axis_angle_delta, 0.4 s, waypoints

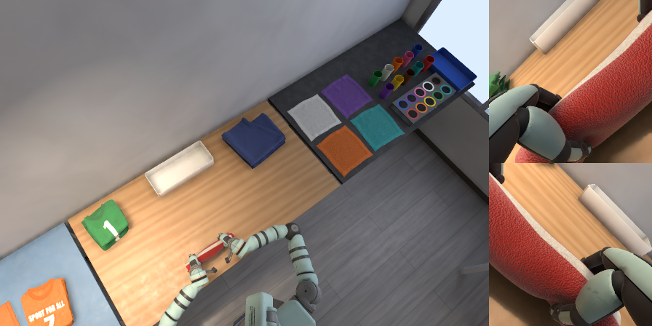R 595 -73 826, 0 10 -100, 100 2 1, 27, tips 13 20 104, 18 59 105, 3 59 105. L 600 92 827, 0 -10 -100, -100 8 -1, 27, tips 13 -19 105, 18 -59 105, 3 -59 105. Base. Camera 329 121 2662, 28 -28 -92, -62 -79 5

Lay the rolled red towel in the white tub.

right position: 0.9 0.0 4.4; gripper: 1.4; thumb: 0.1 1.0 -0.2; index: 0.0 -0.7 -0.1; middle: 0.0 -0.1 0.0
left position: 0.9 -0.1 4.3; gripper: 2.6; thumb: 0.0 -0.1 0.0; index: 0.0 0.0 0.0; middle: 0.0 0.1 0.0
